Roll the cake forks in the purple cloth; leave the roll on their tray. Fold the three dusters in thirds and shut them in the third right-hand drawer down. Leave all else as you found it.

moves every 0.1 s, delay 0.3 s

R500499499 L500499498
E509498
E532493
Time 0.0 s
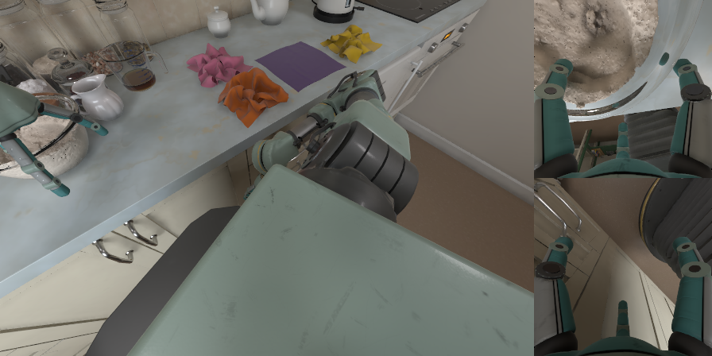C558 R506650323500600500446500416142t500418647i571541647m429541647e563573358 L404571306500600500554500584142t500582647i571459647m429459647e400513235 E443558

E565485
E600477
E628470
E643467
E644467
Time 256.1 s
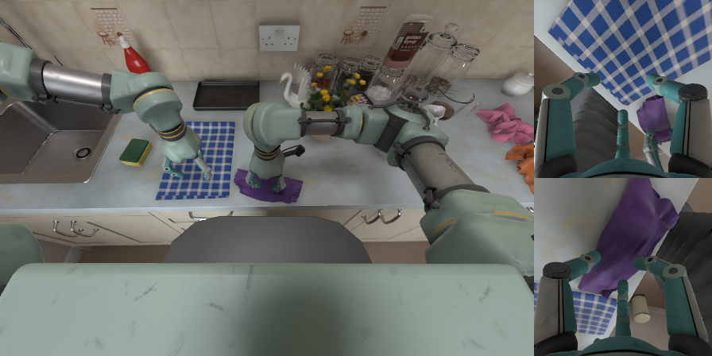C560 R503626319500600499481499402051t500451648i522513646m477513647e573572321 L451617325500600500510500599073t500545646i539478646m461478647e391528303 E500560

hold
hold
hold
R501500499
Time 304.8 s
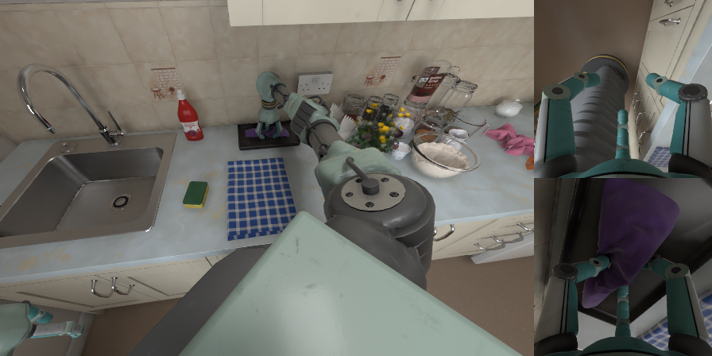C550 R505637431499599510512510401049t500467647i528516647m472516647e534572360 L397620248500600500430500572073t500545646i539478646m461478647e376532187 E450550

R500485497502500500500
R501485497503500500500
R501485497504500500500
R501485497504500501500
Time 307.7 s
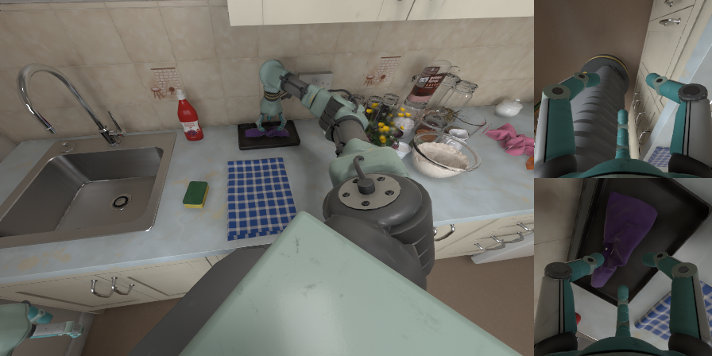C550 R508622425498598521508521403062t500461647i534520647m466519647e557567358 L397620248500600500430500572073t500545646i539478646m461478647e376532187 E450550

R516492473498507501500
R517494474497509502500
R519496474497511502500
R520496475496512502500
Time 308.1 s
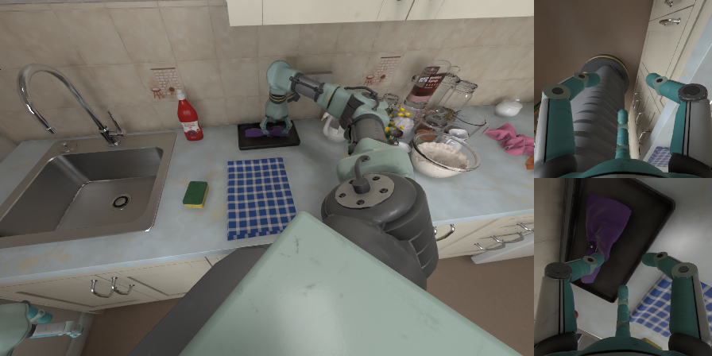C550 R513619416498598522502522402062t500461647i534520647m466519647e568563356 L397620248500600500430500572073t500545646i539478646m461478647e376532187 E450550

R520496475496513502500
R519496475496513502500
R516496479497511502500
R512497483498508501500
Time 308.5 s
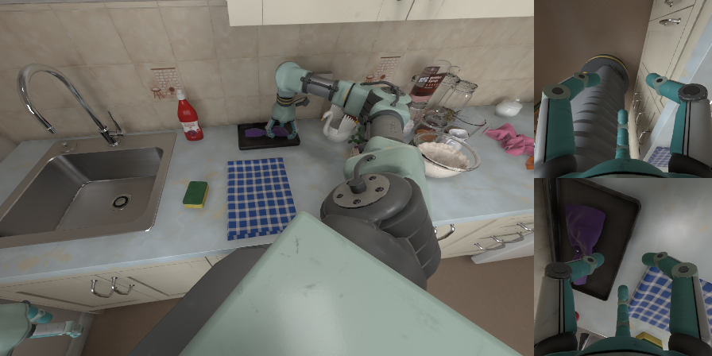C550 R520618407499598518487517402062t500461647i534520647m466520647e577558353 L397620248500600500430500572073t500545646i539478646m461478647e376532187 E450550

R507498490
R503498495499502500500
hold
hold
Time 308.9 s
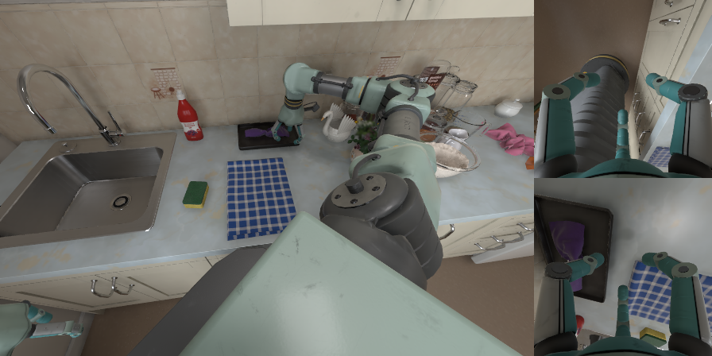C550 R524617401498599515476514404062t500461647i534520647m466520647e582554350 L397620248500600500430500572073t500545646i539478646m461478647e375532187 E450550

hold
R500499501500499500500t500504500i496498500m504498500
R499499505500497500500t500505500m504497500
R498499511499495499500t500505500i495497500m504497500
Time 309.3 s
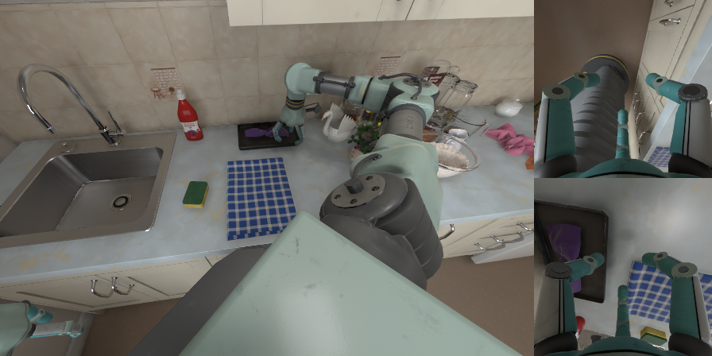C550 R525617401499599514475514404062t500461647i534520647m466520647e582554350 L397620248500600500430500572073t500545646i539478646m461478647e376532187 E450550

R497500516499494499500t500505500i496497500m504497500
R496500518499494499500t500505500i496497500m505498500
R496500518499494499500t500505500i495497500m505498500
R496499518499493499500t500505500i495498500m505498500
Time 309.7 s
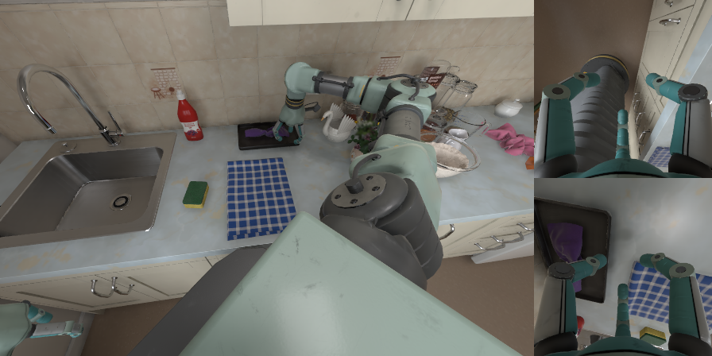C550 R524617404499599513480513403051t500467647i529517647m471516647e580556351 L397620248500600500430500572073t500545646i539478646m461478647e375532187 E450550

R496499518499493499500t500505500i495498500m504497500
R496500518499493499500t500505500i495497500m504497500
R496500518500493499500t500505500i496497500m504497500
R496500518500494499500t500505500i496497500m505497500
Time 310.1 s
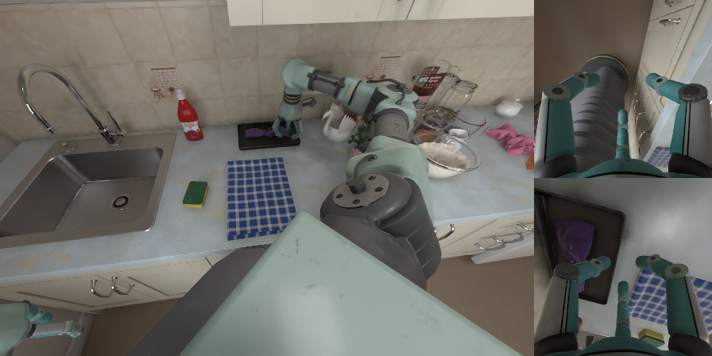C550 R523618410499599512487511402040t500472647i524514647m476514647e574560354 L397620248500600500430500572073t500545646i539478646m461478647e376532187 E450550

R497500518500494499500t500505500i495497500m505498500
R497501518499495499500t500505500i495497500m505498500
R497502518499495500500t500505500i495497500m505497500
R497503518499495500500t500505500i495497500m505497500
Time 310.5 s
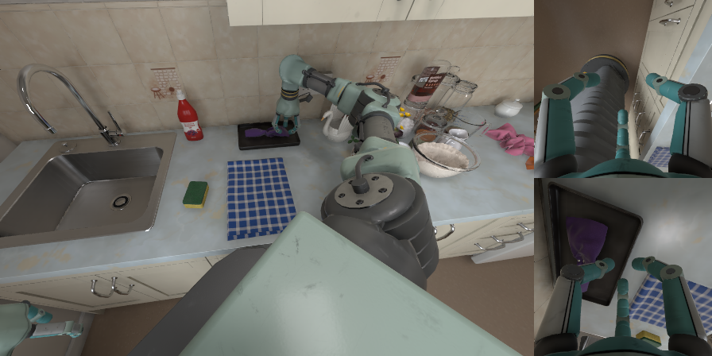C550 R521619417499599510495510401028t500479647i519511647m481511647e566563356 L397620248500600500430500572073t500545646i539478646m461478647e376532187 E450550

R497502518500495499500t500505500i495497500m505497500
R497502518500495499500t500505500i495497500m505497500
R497502518500496499500t500505500i495497500m505497500
R497502518500496500500t500505500i495497500m505497500
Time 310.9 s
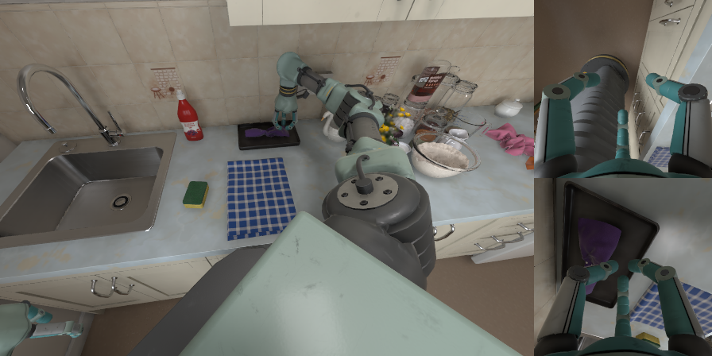C550 R520620425499600508502508400013t500486647i513507647m487508647e557565359 L397620248500600500430500572073t500545646i539478646m461478647e376532187 E450550

R497502517500496500500t500505500i495497500m505497500
R498501514500496499500t500505500i495497500m505497500
R498501510500497499500t500503498i495497497m505497497
R499499504500498499500t500505497i493496496m507496496
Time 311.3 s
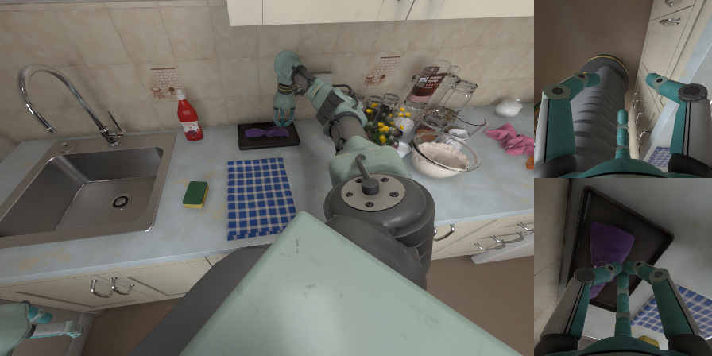C550 R519621431499600508506508400002t500491647i508504647m492505647e545565361 L397620248500600500430500572073t500545646i539478646m461478647e376532187 E450550

Rt500506497i493496496m507496496
Rt500506498
hold
hold
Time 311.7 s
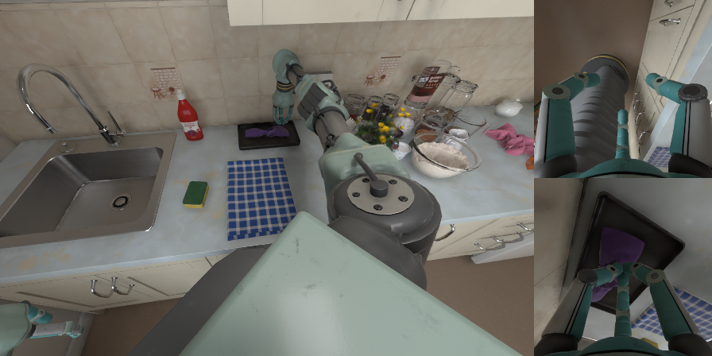C550 R519622435499600507510507401000t500492647i507503647m494504647e536562362 L397620248500600500430500572073t500545646i539478646m461478647e376532187 E450550

hold
hold
R500498496
R500498495
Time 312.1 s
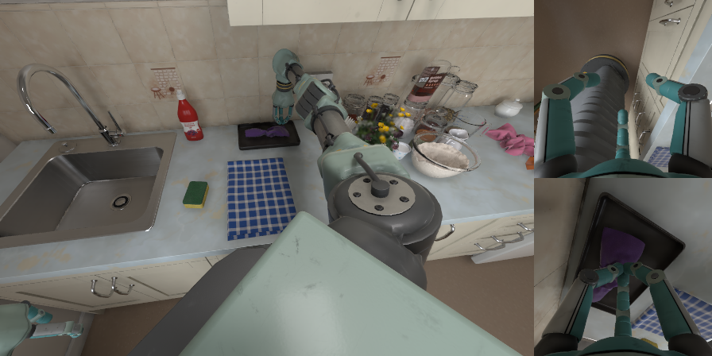C550 R519622435499600507510507401000t500493647i507504648m494504647e536562362 L397620248500600500430500572073t500545646i539478646m461478647e376532187 E450550

hold
hold
Rt500505498
hold
Ri493497496
